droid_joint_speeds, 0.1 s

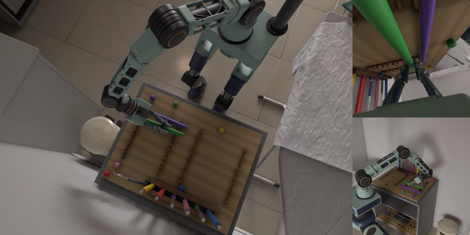R joints 17 60 -5 80 43 78 29, 528 -2 68, -17 72 -67, -97 -25 -3, 18. Torso joints 393. Base. Camera 647 159 1100, -17 -14 -97, -60 80 -1

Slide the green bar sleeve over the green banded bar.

[-0.30, -0.78, 0.05, 0.44, -0.19, -0.43, -0.35, 0.90, -0.001, 0.000, 0.000, 0.00]
